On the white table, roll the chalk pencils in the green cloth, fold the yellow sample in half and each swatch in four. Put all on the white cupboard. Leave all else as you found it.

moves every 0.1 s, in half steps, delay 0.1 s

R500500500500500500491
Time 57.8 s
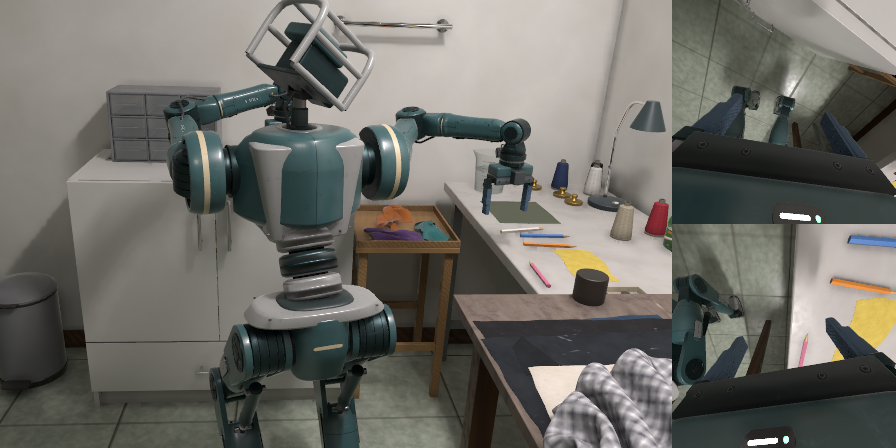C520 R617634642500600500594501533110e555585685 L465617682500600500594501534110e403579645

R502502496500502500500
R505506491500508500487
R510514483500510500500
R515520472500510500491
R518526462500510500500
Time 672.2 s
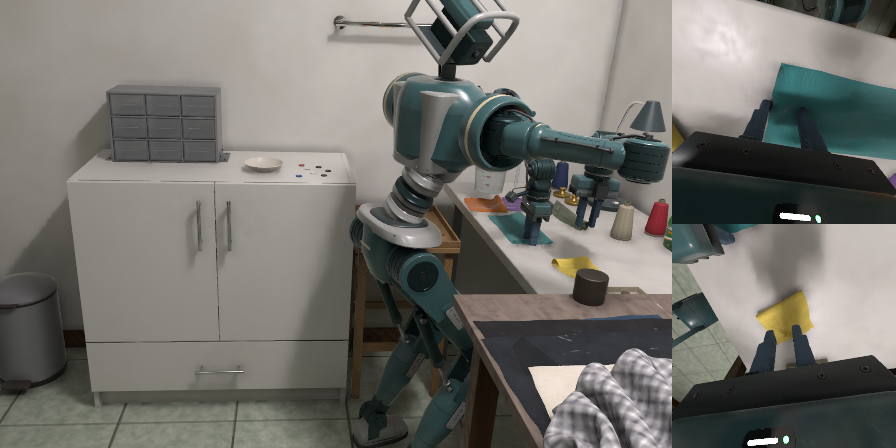C520 R666637627494600500600506507024e657574554 L646664668500600504494496600035e632576731

hold
L500504498498500500496
hold
hold
L500504500
L500504500500500500495
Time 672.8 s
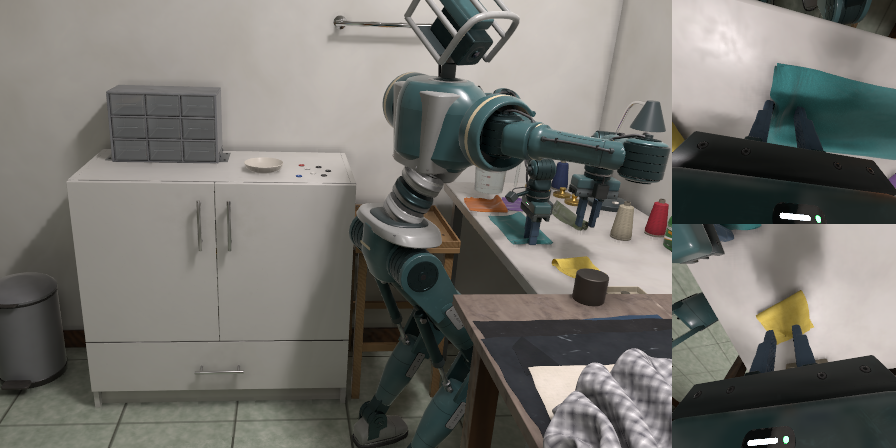C520 R666637627494600500600506507024e657574554 L646664667500600503494497600030e632576731

hold
hold
L500504500498500500500
L500504500498500500496
hold
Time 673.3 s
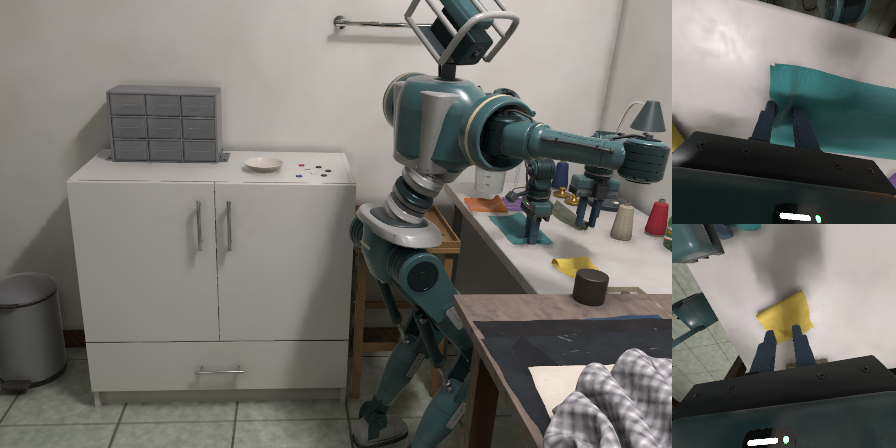C520 R666637627494600500600506507024e657574554 L646664668500600503494497600022e632576731

hold
hold
L500504498500500500496
hold
hold
hold
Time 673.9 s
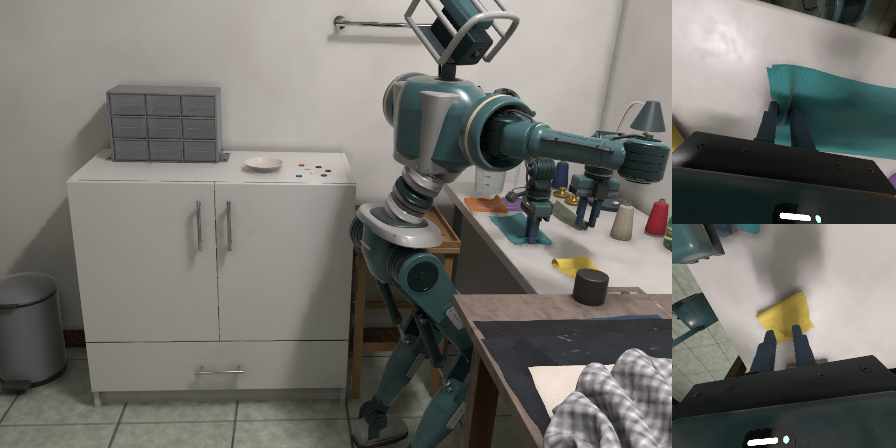C520 R666637627494600500600506507024e657574554 L646664667500600504494496600018e632576731

L500504500498500500495
hold
hold
hold
L498504500500500500495
hold
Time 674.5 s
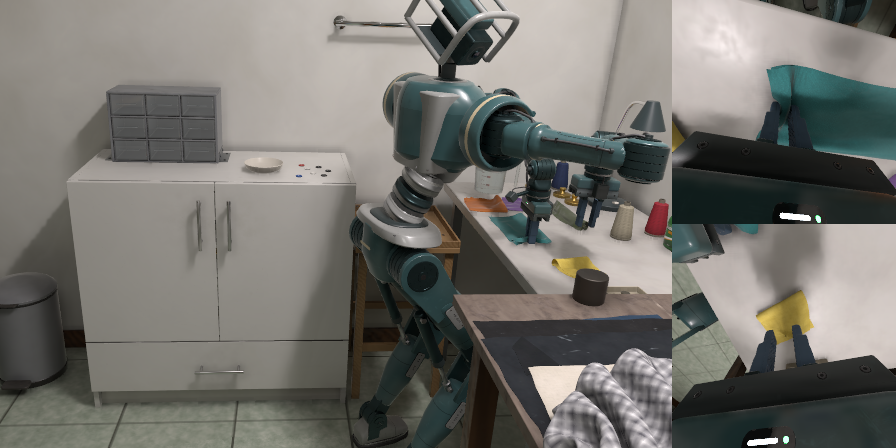C520 R666637627494600500600506507024e657574554 L647664668500600503494497600014e632576731

L500504500500500500497
hold
L500504500500500502497
hold
L500504502500500500500
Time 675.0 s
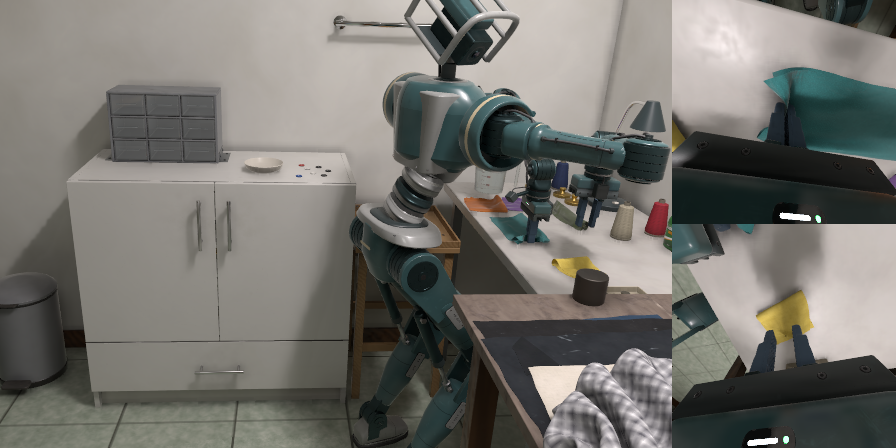C520 R666637627494600500600506507024e657574554 L646664667500600503494497600002e632576731

hold
hold
hold
L498494502498498500500
L498482504
